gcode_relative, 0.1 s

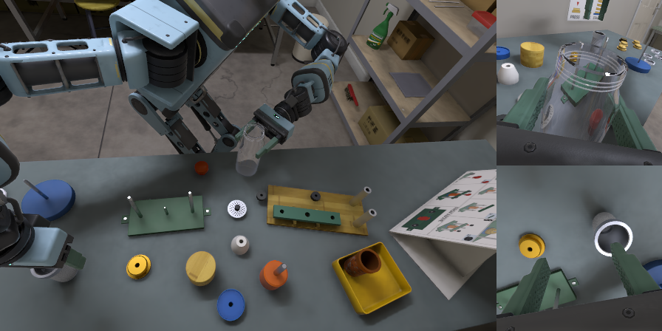R 133 -683 147, -1 1 -100, -91 -42 1, 69. L 316 -256 126, -32 -94 -15, -95 32 0, 66. Base. Camera 426 -653 638, -14 54 -83, 90 42 13

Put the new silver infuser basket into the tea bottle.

T1 G91 G1 X-13.3 Y-6.9 Z-6.2 A0.0 B0.0 C-0.2 S68.6
T2 G91 G1 X0.0 Y0.0 Z0.0 A0.0 B0.0 C0.0 S55.4
